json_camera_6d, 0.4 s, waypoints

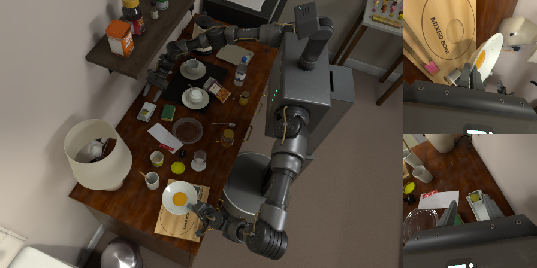R -281 -205 1634, -46 85 26, -82 -51 25, 60. L -50 336 1367, -63 -10 77, -46 -75 -47, 4. Base. Camera 1458, 6 -51 -86
{"right": {"position": [-0.281, -0.205, 1.634], "rotation": [-0.345, 0.096, -0.934, -0.821, -0.514, 0.250], "gripper": 0.060}, "left": {"position": [-0.050, 0.336, 1.367], "rotation": [-0.625, 0.653, -0.429, -0.460, -0.751, -0.474], "gripper": 0.004}, "base": [0.000, 0.000, 0.000]}

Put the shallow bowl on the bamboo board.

{"right": {"position": [-0.281, -0.205, 1.634], "rotation": [-0.345, 0.096, -0.934, -0.821, -0.514, 0.250], "gripper": 0.060}, "left": {"position": [-0.063, 0.404, 1.344], "rotation": [-0.678, 0.609, -0.412, -0.422, -0.781, -0.460], "gripper": 0.000}, "base": [0.000, 0.000, 0.000]}
